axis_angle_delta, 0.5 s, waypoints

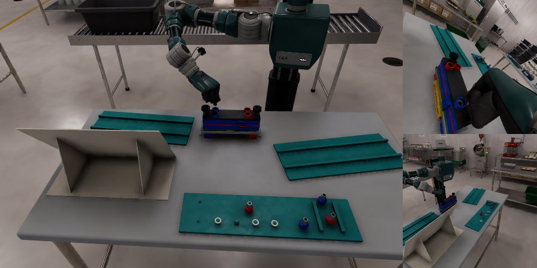R 341 -246 145, 3 23 -97, 40 89 22, 0, tips 21 44 80, 18 45 124, 6 43 75, -10 40 66, -22 39 60. Base. Camera 1182 -19 751, -71 -24 -66, -29 96 -4

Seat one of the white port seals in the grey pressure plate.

position: 0.0 0.0 0.1; rotation: 0.82 0.48 -0.31 0.1; thumb: -0.1 -0.3 1.8; index: -0.2 2.2 0.5; middle: 0.0 0.0 0.0; ring: 0.0 0.0 -0.1; little: 0.0 -0.1 0.1
base: 0.0 0.0 0.0
